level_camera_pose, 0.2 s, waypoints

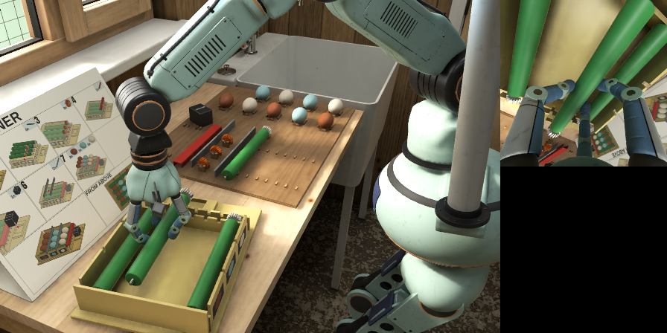R -165 568 659, 0 100 0, -97 0 24, 39, tips 0 -24 147, 24 17 148, -24 17 148. Base. Camera 650, 0 55 84, 100 0 0
R459642415500600500403500524039t500500500i500500500m500500500 B500500500

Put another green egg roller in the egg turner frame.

R457643412499600500403499525024t500510496i497495499m504494498
